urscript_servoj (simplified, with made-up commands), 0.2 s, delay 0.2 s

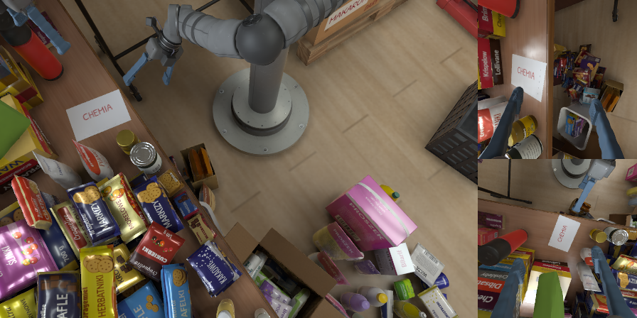R joints 99 48 -79 81 146 -139 90, 584 -343 1119, 0 0 -100, 5 100 0, 124. L joints 92 -12 -123 97 61 -66 -150, 455 -214 830, 50 -33 -80, -67 44 -60, 124. Camera 799 332 1824, -26 -15 -95, -52 85 1
right: servoj([1.7244, 0.8361, -1.3789, 1.4072, 2.5491, -2.4184, 1.5666])
right: rq_move(0)
left: servoj([1.6117, -0.2123, -2.1437, 1.6989, 1.0721, -1.1494, -2.6205])
left: rq_move(0)

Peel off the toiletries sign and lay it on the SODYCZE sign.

halt
